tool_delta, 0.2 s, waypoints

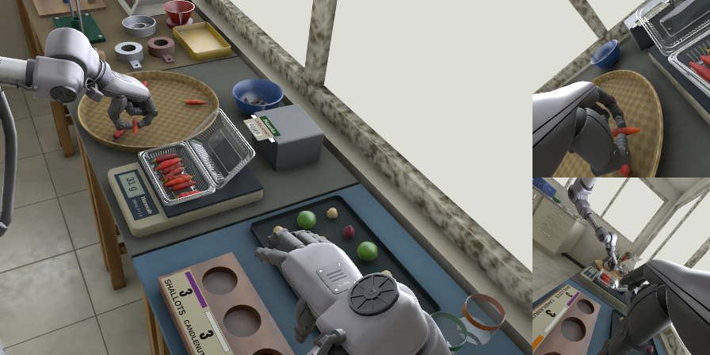R 58 545 410, -24 86 44, -40 -50 76, 96, tips 15 -12 123, 26 105 124, 5 106 125, -16 106 122, -40 102 103. L -239 660 911, 0 100 1, -81 0 -59, 0, tips 15 -34 108, 22 -55 110, 5 -44 65, -12 -41 58, -27 -39 53. Base. Camera 1432, 4 65 76, 100 -6 0

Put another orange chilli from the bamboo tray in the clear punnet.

R500500500500500500500 L546501464500500547501t501496499i500503498m500499499r500500500l500500501 B500500500
